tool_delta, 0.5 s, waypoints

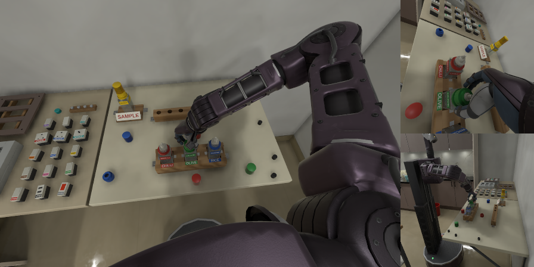R -40 522 289, 18 98 -12, -81 21 54, 43, tips 13 11 104, 20 67 105, 6 68 105, -8 34 54, -18 33 49. Base. Head -19 58. Camera 660, 0 84 54, 100 0 0

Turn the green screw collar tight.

R501502499499479404500t500499500i500500500m500500500r500500502l500500501 E501500
